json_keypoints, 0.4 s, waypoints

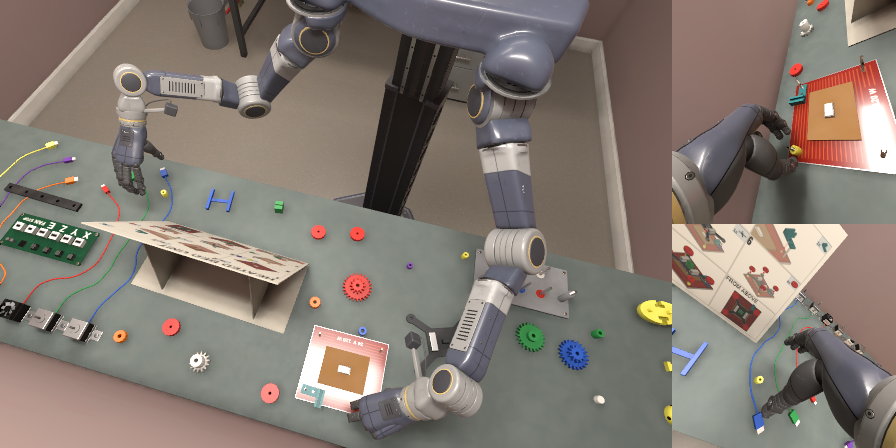R 468 -501 114, 0 0 -100, 96 29 0, 96, tips 15 -12 123, 21 106 124, 4 106 125, -13 107 122, -28 104 102. L 657 275 49, 3 -2 -100, -72 69 -4, 38, tips 15 -20 124, 24 -73 126, 6 -73 125, -10 -40 66, -21 -39 60. Base. Camera 726 193 921, -42 -21 -88, -50 86 3
{"right": {"points": [468.0, -501.0, 233.6, 412.5, -517.1, 113.5, 523.6, -483.9, 113.7], "thumb": [15.0, -12.0, 123.1], "index": [21.1, 105.7, 124.2], "middle": [4.0, 106.3, 125.3], "ring": [-12.5, 106.7, 121.6], "little": [-28.1, 104.4, 102.2]}, "left": {"points": [652.7, 277.1, 168.6, 635.9, 295.0, 47.7, 677.3, 255.1, 49.7], "thumb": [15.1, -20.5, 124.4], "index": [24.0, -73.0, 125.6], "middle": [6.4, -73.0, 125.0], "ring": [-9.8, -39.9, 65.7], "little": [-21.4, -39.2, 59.6]}, "base": [0.0, 0.0, 0.000]}

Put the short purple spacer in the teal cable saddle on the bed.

{"right": {"points": [468.0, -501.2, 234.1, 412.5, -517.2, 113.9, 523.7, -484.0, 114.2]}, "left": {"points": [600.4, 269.6, 218.6, 587.3, 290.6, 97.8, 619.4, 243.5, 99.6], "thumb": [15.2, -20.2, 124.4], "index": [23.9, -72.4, 125.6], "middle": [6.4, -72.7, 125.0], "little": [-20.9, -39.3, 59.6]}, "base": [0.3, -0.4, 0.000]}
